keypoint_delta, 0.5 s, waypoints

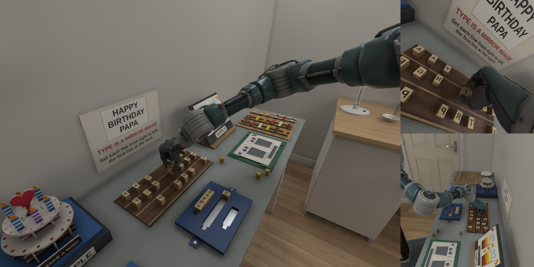R -99 443 535, -1 100 0, -81 0 59, 8, tips 15 30 124, 16 62 125, 7 44 70, -10 40 62, -20 39 56. Base. Camera 1284, 0 49 87, 100 -1 0

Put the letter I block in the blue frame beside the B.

R538462472493500505506500496t501512496i502489496m500500496r500500496l500500498 B500500500
